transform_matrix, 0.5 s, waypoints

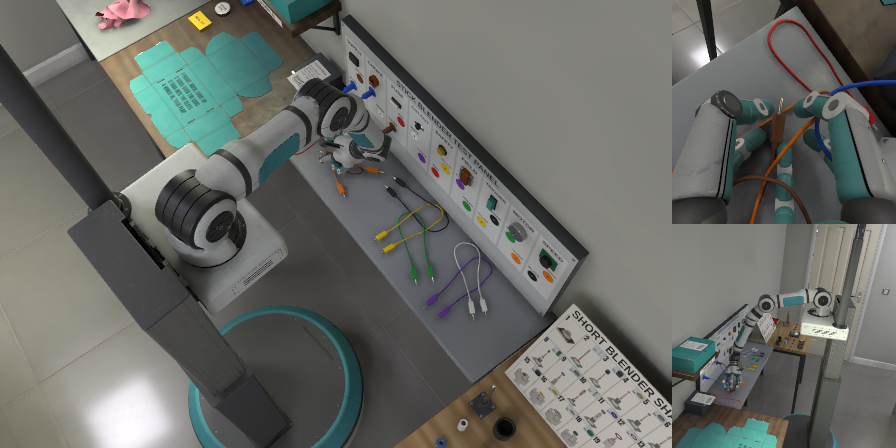R 556 256 27, -11 67 -73, 97 -7 -21, 42, tips 0 -30 146, 28 -9 146, 17 24 146, -15 23 145, -26 -10 145. Base. Camera -69 -649 1692, 25 38 -89, 75 -66 -7
matrix: 0.192 0.975 -0.115 0.556 0.737 -0.066 0.673 0.256 0.648 -0.214 -0.731 0.027; gripper: 0.042; thumb: 0.000 -0.030 0.146; index: 0.028 -0.009 0.146; middle: 0.017 0.024 0.146; ring: -0.015 0.023 0.145; little: -0.026 -0.010 0.145
base: 0.000 0.000 0.000

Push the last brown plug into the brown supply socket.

matrix: 0.193 0.974 -0.116 0.555 0.738 -0.066 0.672 0.255 0.647 -0.215 -0.731 0.033; gripper: 0.048; thumb: 0.000 -0.030 0.147; index: 0.028 -0.009 0.147; middle: 0.017 0.024 0.147; ring: -0.022 0.028 0.148; little: -0.035 -0.008 0.148
